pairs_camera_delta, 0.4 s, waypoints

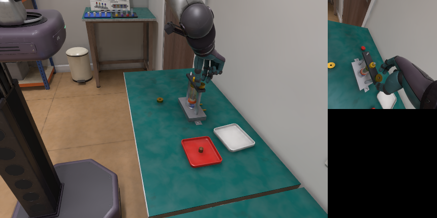R 130 -96 688, -4 81 58, 63 -43 65, 33, tips 15 23 124, 24 70 125, 6 70 125, -10 41 66, -21 39 59. Base. Camera 485, 5 -81 -59

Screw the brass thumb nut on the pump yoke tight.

position x=-1 y=+2 z=-1 rotation rx=+3.4 ry=-51.1 rz=-36.9 grip=-1 thumb thumb_x=+1 thumb_y=-1 thumb_z=+0 index index_x=+0 index_y=+1 index_z=+0 middle middle_x=+0 middle_y=+0 middle_z=+0 ring ring_x=+0 ring_y=+0 ring_z=+0 little little_x=-1 little_y=-1 little_z=-1 | base forward=+0 left=+0 turn_left=+0.0
